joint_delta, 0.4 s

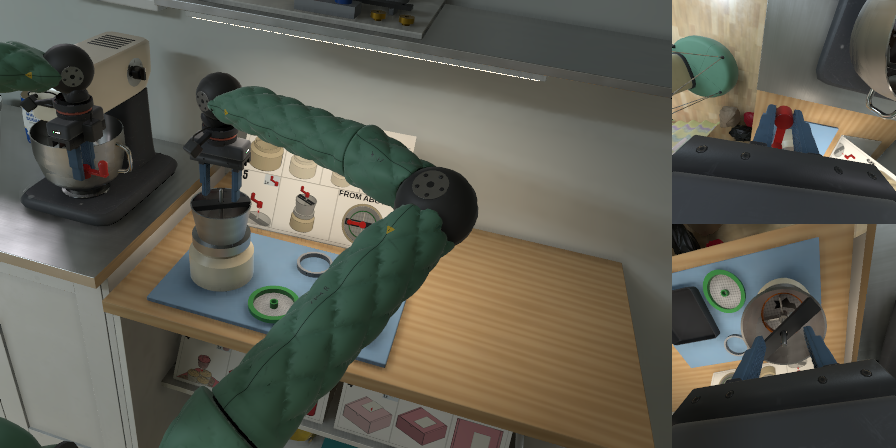R joints 130 42 -116 101 -62 87 64, 756 -208 224, 0 1 -100, 22 98 1, 54. L joints 134 28 -118 98 -53 82 -46, 735 61 255, 0 0 -100, 97 -25 0, 23. Torso joints 491. Camera -309 -424 872, 84 -2 -55, 4 -100 9

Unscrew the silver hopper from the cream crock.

R537483437505524462905500 L500500500500500500500477
